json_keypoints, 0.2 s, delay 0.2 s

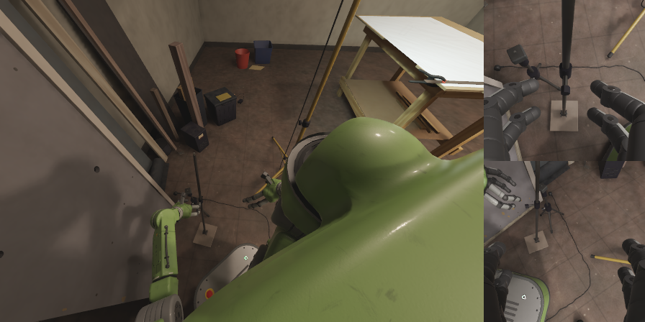R 285 -305 691, 61 18 -77, 25 -97 -2, 126, tips 18 -74 147, 18 74 147, -18 74 147, -18 -74 147. L 510 -46 495, 32 -45 -83, -82 -58 0, 57, tips 18 36 147, 18 -37 147, -18 -37 147, -18 36 147. Camera 87 -48 1356, 45 -38 -81, -65 -76 0
{"right": {"points": [212.3, -326.4, 784.1, 266.7, -234.5, 692.9, 303.6, -375.8, 689.4], "thumb": [18.4, -73.8, 146.7], "index": [18.4, 73.6, 146.7], "middle": [-18.4, 73.6, 146.7], "ring": [-18.4, -73.6, 146.7]}, "left": {"points": [471.1, 8.3, 595.2, 478.2, -68.0, 495.1, 541.1, -23.6, 495.4], "thumb": [18.4, 36.5, 146.5], "index": [18.4, -36.5, 146.7], "middle": [-18.4, -36.5, 146.7], "ring": [-18.4, 36.5, 146.7]}}

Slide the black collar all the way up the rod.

{"right": {"points": [212.4, -325.6, 753.9, 266.9, -233.7, 662.7, 303.7, -375.0, 659.2]}, "left": {"points": [470.8, 8.2, 565.7, 477.8, -68.2, 465.6, 541.0, -23.6, 465.9], "thumb": [18.4, 36.7, 146.6], "index": [18.4, -36.9, 146.7], "middle": [-18.4, -36.9, 146.7], "ring": [-18.4, 36.9, 146.7]}}
